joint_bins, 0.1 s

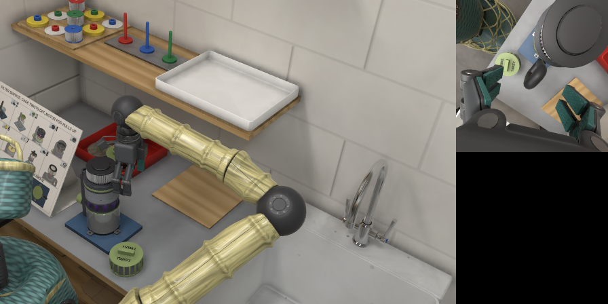R joints 128 39 87 118 -54 -95 -20, 524 -60 240, 1 -1 -100, 99 16 0, 104. Torso joints 398. Base. Camera -576 -673 1261, 78 23 -58, 35 -93 10

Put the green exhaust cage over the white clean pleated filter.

127 136 127 138 125 130 128 196 128 128 128 128
